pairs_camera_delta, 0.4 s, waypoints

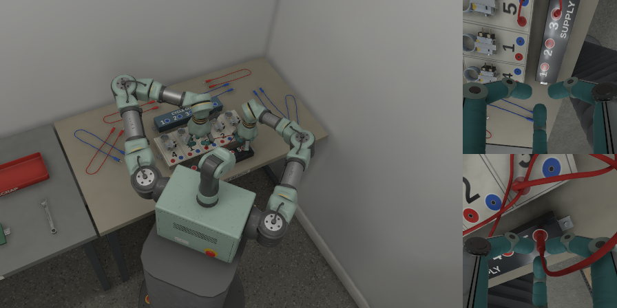R 60 -46 1855, -11 57 82, 88 43 -18, 17, tips 0 -17 133, 14 8 132, -15 8 133. L -138 -49 1675, -11 57 81, 93 34 -11, 23, tips 0 20 132, 17 -10 132, -17 -10 132. Base. Camera 1540, 11 -57 -81

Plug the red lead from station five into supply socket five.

R: position x=+0 y=-1 z=+0 grip=-10 thumb thumb_x=+0 thumb_y=+5 thumb_z=+0 index index_x=-4 index_y=-3 index_z=+0 middle middle_x=+4 middle_y=-2 middle_z=+0 | L: position x=+0 y=+0 z=+1 grip=+1 thumb thumb_x=+0 thumb_y=+0 thumb_z=+0 index index_x=+0 index_y=+0 index_z=+0 middle middle_x=+0 middle_y=+0 middle_z=+0 | base forward=+0 left=+0 turn_left=+0.0
